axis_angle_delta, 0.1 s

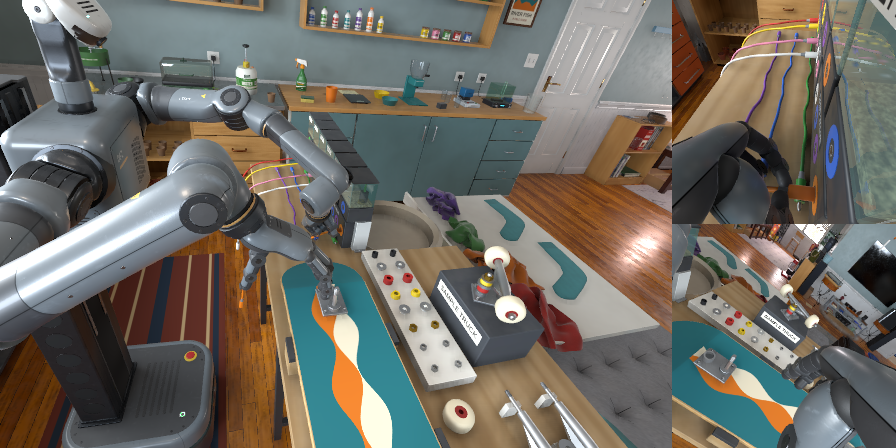R 444 -420 1175, 0 0 -100, 100 0 0, 96, tips 17 -13 122, 29 106 123, 6 107 125, -18 107 121. L 620 -36 976, 56 2 -82, 47 -83 30, 0, tips 15 -38 107, 24 -54 111, 6 -45 63, -14 -43 57. Base. Camera 393 -826 1570, 24 79 -56, 97 -21 12

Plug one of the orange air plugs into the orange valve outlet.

right position: 0.0 0.0 0.0; rotation: 0.41 0.37 -0.83 0.1; thumb: 0.0 0.0 0.0
left position: -0.1 -0.1 0.4; rotation: 0.22 -0.88 -0.42 0.2; gripper: 0.1; thumb: 0.3 0.6 0.1; index: 0.1 -0.7 -0.2; middle: 0.0 0.2 0.8; ring: 0.0 0.2 0.7
base: 0.0 0.0 0.0
